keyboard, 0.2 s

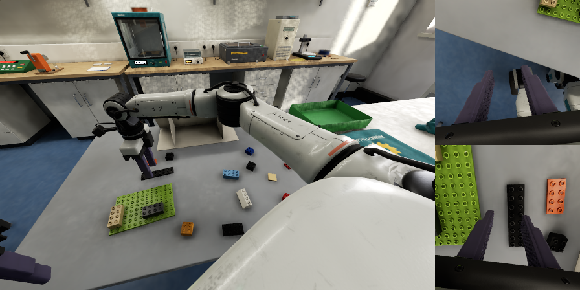R -256 436 357, 0 100 0, -11 0 99, 45. L -330 338 24, 0 100 0, 78 0 63, 45. Base. Head -39 41. Camera 491, 0 66 75, 100 0 0

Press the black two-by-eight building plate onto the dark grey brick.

R> d7 f21 w16 q7
